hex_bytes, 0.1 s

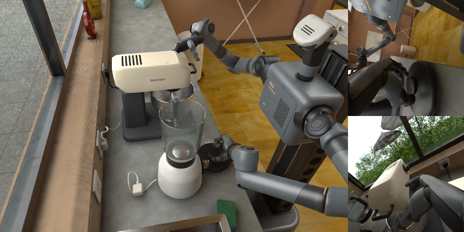R 50 541 982, -2 39 -92, -100 8 5, 96, tips 17 -13 122, 29 106 123, 6 107 125, -18 107 121. L 180 776 639, -55 79 27, -31 11 -94, 53, tips 17 -14 123, 27 -84 125, 6 -83 124, -13 -40 66. Camera 829, 1 67 74, 100 -1 0

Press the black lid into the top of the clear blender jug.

8008008008008008000008008008008008008008008008008008008008158088338008008006578068097F28008008008008047F0800800800
